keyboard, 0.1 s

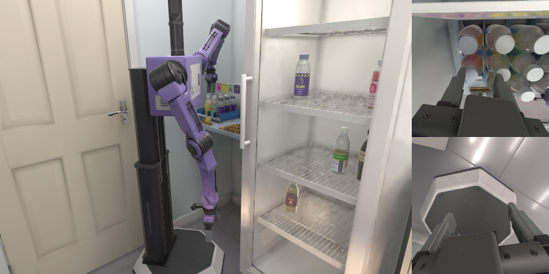R 4 872 1130, 0 100 0, -18 0 -98, 94. L 32 257 1893, 0 100 0, 47 0 -88, 50. Base. Camera 1341, -1 30 95, 100 2 0

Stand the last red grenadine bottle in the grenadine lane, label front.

L> d22 s17 q4
